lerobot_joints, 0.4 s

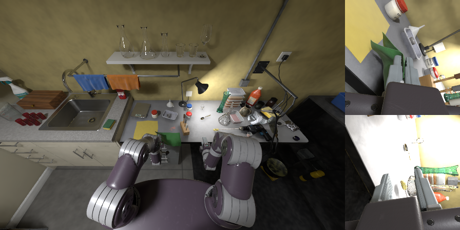R joints 13 50 79 60 -8 -79 -91, 483 -253 915, 94 -7 -34, 34 -3 94, 39. L joints -16 82 43 59 16 -85 50, 547 114 877, 98 0 -17, 13 -67 73, 7. Torso joints 866. Base. Head 0 48. Camera 22 -1 1740, 67 0 -74, 0 -100 0
{"right_j1.pos": 12.9, "right_j2.pos": 49.9, "right_j3.pos": 79.1, "right_j4.pos": 59.5, "right_j5.pos": -8.2, "right_j6.pos": -78.7, "right_j7.pos": -91.3, "right_grip.pos": 41, "left_j1.pos": -15.8, "left_j2.pos": 82.4, "left_j3.pos": 43.4, "left_j4.pos": 59.4, "left_j5.pos": 15.9, "left_j6.pos": -85.1, "left_j7.pos": 49.6, "left_grip.pos": 7, "t1.pos": 866.0, "forward.pos": 0.0, "left.pos": 0.0, "turn_left.pos": 0.0, "pan.pos": -0.1, "tilt.pos": 48.0}

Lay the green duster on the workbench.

{"right_j1.pos": 12.9, "right_j2.pos": 49.9, "right_j3.pos": 79.1, "right_j4.pos": 59.6, "right_j5.pos": -8.2, "right_j6.pos": -78.7, "right_j7.pos": -91.3, "right_grip.pos": 41, "left_j1.pos": -20.0, "left_j2.pos": 79.8, "left_j3.pos": 43.1, "left_j4.pos": 61.7, "left_j5.pos": 20.1, "left_j6.pos": -84.3, "left_j7.pos": 33.2, "left_grip.pos": 4, "t1.pos": 866.0, "forward.pos": -0.2, "left.pos": -0.1, "turn_left.pos": 0.0, "pan.pos": -0.2, "tilt.pos": 48.0}
